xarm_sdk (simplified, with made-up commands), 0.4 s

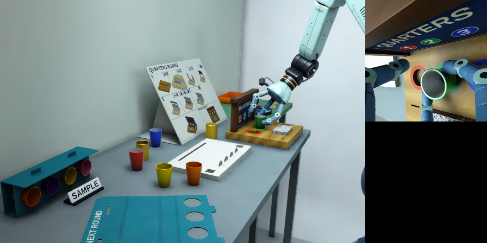R 406 -138 75, 53 45 -72, -56 -46 -69, 53, tips 0 -35 147, 29 19 146, -29 19 146. Base. Camera 129 1127 398, 40 -88 -26, -91 -42 1
arm.set_servo_cartesian([405.7, -138.3, 75.4, -136.2, 0.3, -50.1])
arm.set_gripper_position(318)
arm.move_thumb(0.0, -35.4, 146.7)
arm.move_index(28.5, 18.9, 146.3)
arm.move_middle(-28.6, 18.6, 146.1)
base.move(0.0, 0.0, 0.0)

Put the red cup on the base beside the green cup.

arm.set_servo_cartesian([400.9, -141.7, 91.8, -136.2, 0.3, -50.1])
arm.set_gripper_position(327)
arm.move_thumb(0.0, -35.5, 146.6)
arm.move_index(30.0, 18.2, 146.8)
arm.move_middle(-29.9, 18.1, 146.7)
base.move(0.0, 0.1, 0.0)
